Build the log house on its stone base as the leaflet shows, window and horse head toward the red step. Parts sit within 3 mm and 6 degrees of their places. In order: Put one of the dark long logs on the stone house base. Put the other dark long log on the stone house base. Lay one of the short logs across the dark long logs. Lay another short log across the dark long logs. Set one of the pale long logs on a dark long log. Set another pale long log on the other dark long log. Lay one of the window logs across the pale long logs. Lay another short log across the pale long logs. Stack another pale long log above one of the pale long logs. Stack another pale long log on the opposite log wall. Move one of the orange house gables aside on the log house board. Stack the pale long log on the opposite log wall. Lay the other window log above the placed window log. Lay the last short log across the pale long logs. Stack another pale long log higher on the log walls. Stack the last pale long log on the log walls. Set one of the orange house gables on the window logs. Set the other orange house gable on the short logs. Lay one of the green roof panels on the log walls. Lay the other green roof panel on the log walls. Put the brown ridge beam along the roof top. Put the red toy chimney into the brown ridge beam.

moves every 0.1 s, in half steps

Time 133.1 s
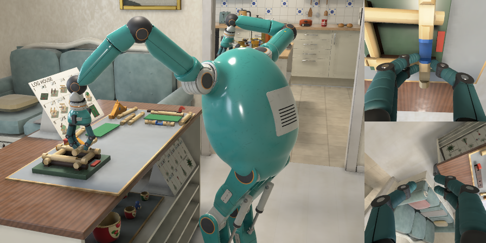C518 R558596833489595528432513428032t500475645i512524647m488524647e637556807 L404640616500600500595500469017t500517645i512483647m488483646e462534622

L504516502505500504500
L506524501505500504500
L506524501505500504500e501508485
L502520501e500508487
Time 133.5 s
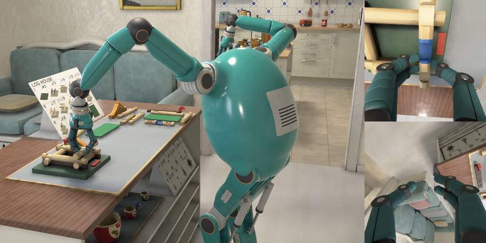C518 R558596833489595528432513428032t500475645i512524647m488524647e637556807 L405644617497600503595504469017t500517645i512483647m488483646e462535619

L500516500
L500514500
L500510500
hold
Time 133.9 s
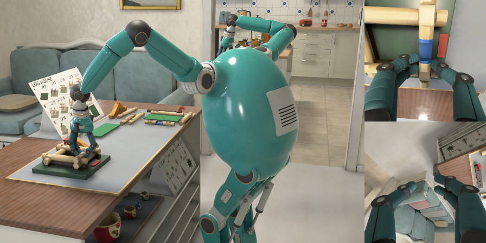C518 R558596833489595528432513428032t500475645i512524647m488524647e637556807 L405647617496600504595505469017t500517645i512483647m488483646e461536618

L500502500
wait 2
Lt500495498i500505498m500504499
Lt500501500i500501500m500501500
Lt500502500i500498500m500498500
Lt500503500i500497500m500497500
